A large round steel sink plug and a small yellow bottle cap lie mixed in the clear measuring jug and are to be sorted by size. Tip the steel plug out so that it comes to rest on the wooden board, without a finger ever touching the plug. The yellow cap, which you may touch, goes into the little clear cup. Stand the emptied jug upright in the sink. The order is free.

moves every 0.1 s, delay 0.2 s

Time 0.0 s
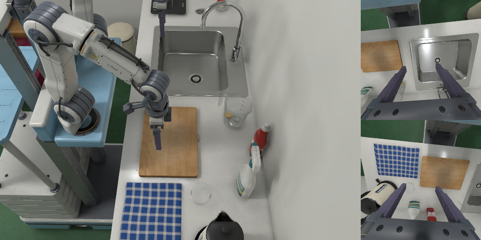C556 R488716382500600500502500600080e424623404 L487716515500600500502500600080e421623500

hold
R505502504500502500500
R512506511500505500495
R523511521501509500500
R532516530501513500496
R540519537502516500500
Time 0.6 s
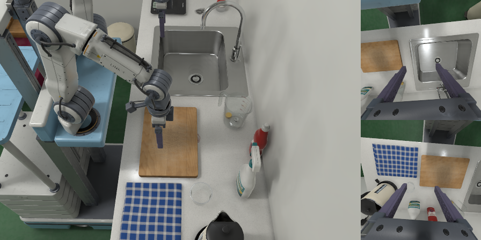C556 R490717384500600500505500600075e425623404 L487716515500600500502500600080e421623500

R544522542502518499496
R546523544502518499500
R547523544502519499496
R548523544502519499500
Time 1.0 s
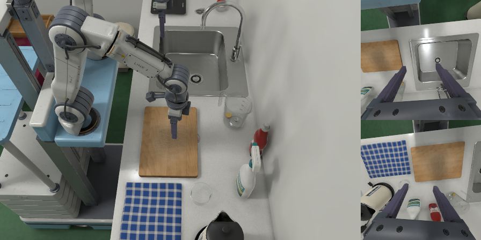C556 R504723396500600502524498597067e437625404 L487716515500600500502500600080e421623500

R548523544502519499496
R548524544502518499500
R547524543501518498496
R547525543501518498500
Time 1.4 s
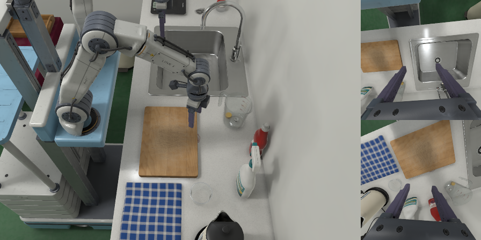C556 R521731411501600503545497589059e454632407 L487716515500600500502500600080e421623500

R546525542501517498497
R546526541502516499500
R545527540502515499500
R543528538502514498500
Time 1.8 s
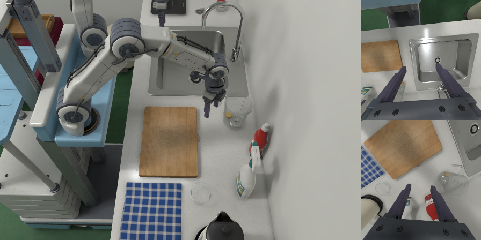C556 R537740426503600503563496578052e469642414 L487716515500600500502500600080e421623500

R539529536501512498500
R533527529501508498500
R525524522500505499500
R516517513
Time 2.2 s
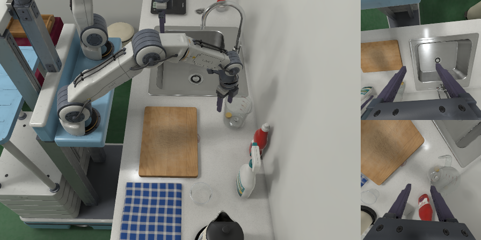C556 R552750439504600504575494566052e482656421 L487716515500600500502500600080e421623500

R508509507
hold
hold
hold
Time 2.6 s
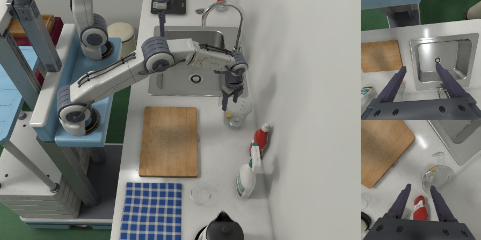C556 R557756444505600504577494564052e487666425 L487716515500600500502500600080e421623500

R502507502500498500497
R503515503500496500494
R504525505500496500500
R504529504500496500497
R503529503
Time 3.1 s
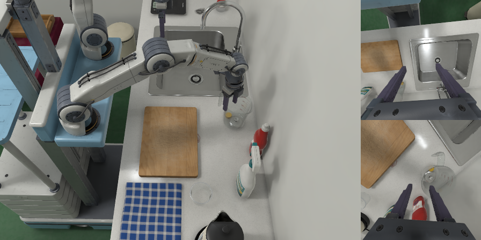C556 R558758444505600504575493565046e488668425 L487716515500600500502500600080e421623500

R502528502500499500497
R501524502
R501520502
R501513501
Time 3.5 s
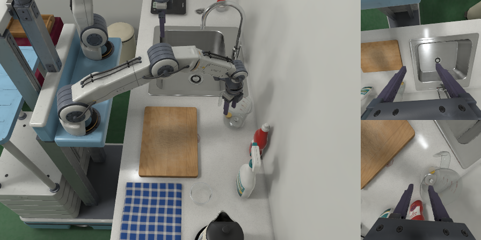C556 R559768445505600504573494568040e491675426 L487716515500600500502500600080e421623500

hold
hold
R500500500500500500460
hold
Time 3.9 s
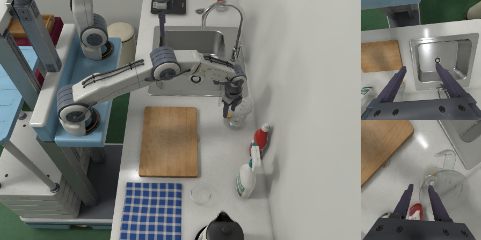C556 R559773446505600504573494568040e492678427 L487716515500600500502500600080e421623500

hold
hold
hold
hold
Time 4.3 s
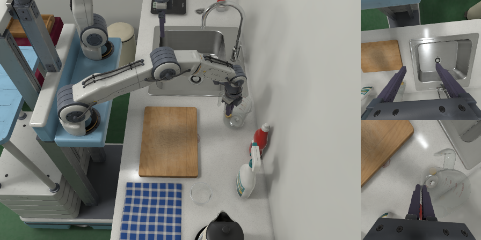C556 R559773446505600504573494568004e492678427 L487716515500600500502500600080e421623500

R498491500500501499500 L504503498500502497500
R494483500500503499500 L510506495500505494500
R483482501501508499500 L517511491499509489500
R471488502501513500500 L522514487499512486500
R463497503501516500500 L526517486498514484500
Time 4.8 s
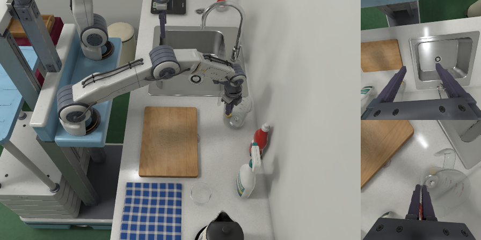C556 R559771446505600504574493567004e491676427 L489717514503600500504500600080e421623500

R464502503500515500500 L527518484497515482500
R474510502500511501500 L528518483496515482500
R486516501500507501540 L529518482495515482500
R495514501 L528517483495515482500
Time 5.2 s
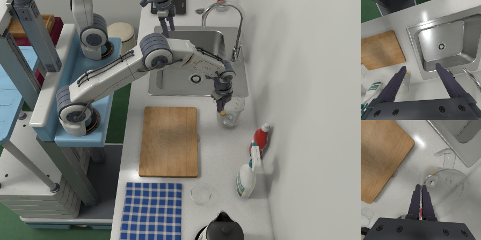C556 R548769447507600504584492554004e485664427 L497722509520598495520501598080e422623500

L526517484494514483500
L518511490496510488500
L510506495498505493500
hold
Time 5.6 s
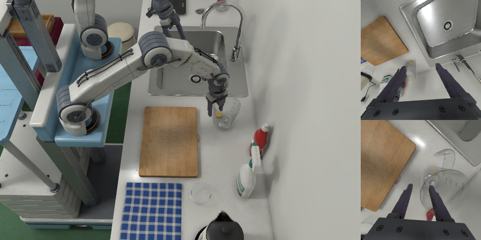C556 R544773447506600503587493548044e485664428 L506728503538591484537501593080e427623501

hold
hold
hold
hold
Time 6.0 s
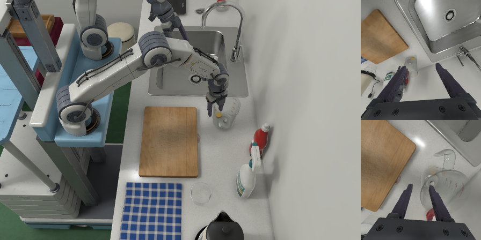C556 R544773447506600503587493548044e485665428 L509730502543588481541500591080e429623502

R499491499 L508505494497505496500
R499481499 L516510488495509491500
R500466500501500500500 L523515484493513487500
R502456503502500502495 L525516483492514485500
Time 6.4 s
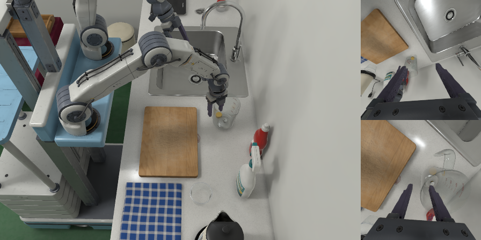C556 R544773447506600503587493548044e485664428 L509730501543588480542500591080e430624502

R510459511504500505500 L526516482491515484500
R522473522508500510495 L527516482490515484500
R527489527509499512500 L528516482489515484500
R525497526509499511500 L528516482488514485500
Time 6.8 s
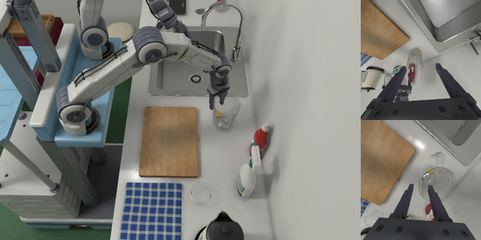C556 R545759448504600506587494548039e482659427 L517736495552578464556501583080e443627507

R516499518506499507500 L526516481488514486500
R508500509 L526517480487515486500
R503500503502500501500 L527518478487515487500
L527519478486515488500
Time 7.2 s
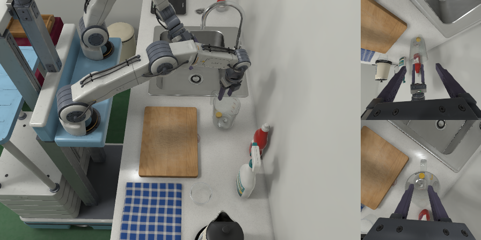C556 R553756457492598515587500549037e490675428 L527742489556562445570501571080e461636514

R500500500 L528520477486514489500
L529522476486513490500
L527522477489511493500
L523520480493507495500
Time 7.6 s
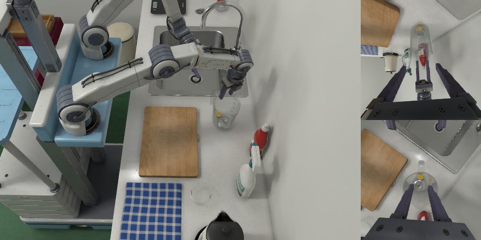C556 R554756457491598517587500549037e491677428 L537748481552543426582500557080e478652519

L515514486
R500500500 L508507493498501499500
hold
hold
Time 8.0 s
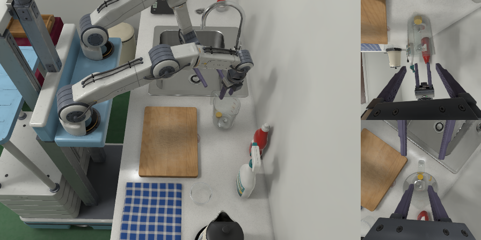C556 R554757457491598517587500549037e491677428 L545755474546531417587500548080e489667519

hold
R499511501500498500500 L500500500
R499523502500496500500 L501500499
R498538502 L503502494500498500500
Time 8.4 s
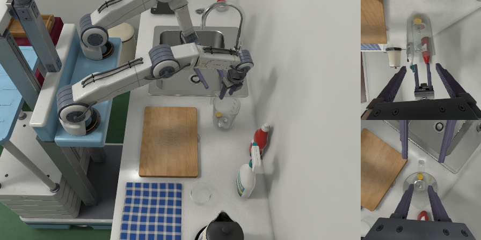C556 R554757457491598517587500549037e491677428 L546756473546531416588500548080e489668519

R499545502500498500500 L506505488500497500500
R499550501500499500500 L509508481500497500500
R500550500 L512509478500497500500
R501543500 L512508479
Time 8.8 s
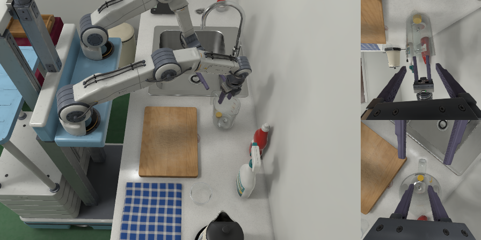C556 R554767458490598517586500552037e493682428 L546756471547531417587500550080e490669517

R500534499 L510507482
R500521500 L506505489
hold
hold
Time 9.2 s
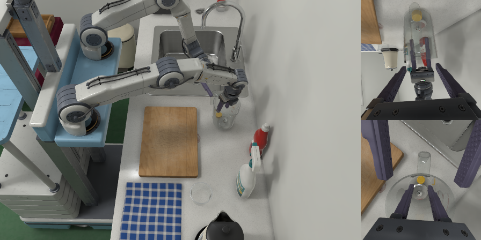C556 R554783458490598516585500552037e495692429 L550759464549531418586500552080e493671512

hold
hold
R499507502 L501503499
R497515505 L501506498
R496522507 L501507498
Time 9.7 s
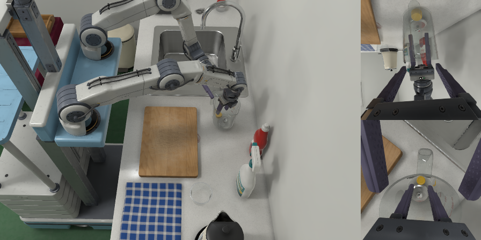C556 R554785458490598517585500552037e495694429 L551760463549531419586500552080e493672511

R496523506 L501506499
R498521504 L501504500
R499520503
R500518502 L500502500
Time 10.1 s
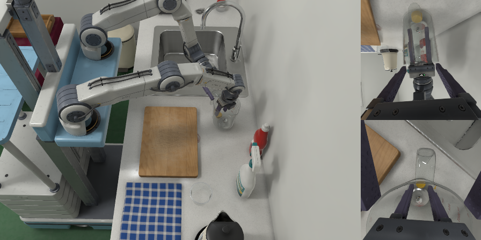C556 R553791460490598516585500552037e495698430 L551762462549531419586500552080e494674510

R499515501500500500496
R498510501
R499504502
hold
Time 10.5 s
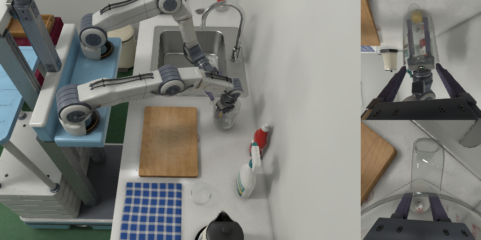C556 R553798461490598516585500552033e495704431 L552763462549530418586500552080e494675510

hold
hold
R499500501500500500467
hold
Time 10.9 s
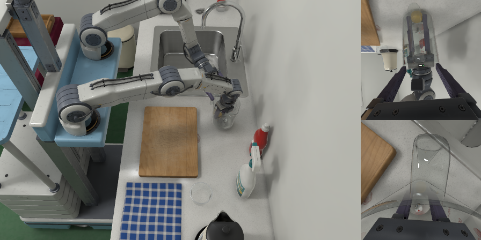C556 R552799461490598516585500552033e495704431 L552763462549530418586500552080e494675510

hold
R500500500
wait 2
R500497500 L500503500
R499494501 L500505500
R499491501 L499507500
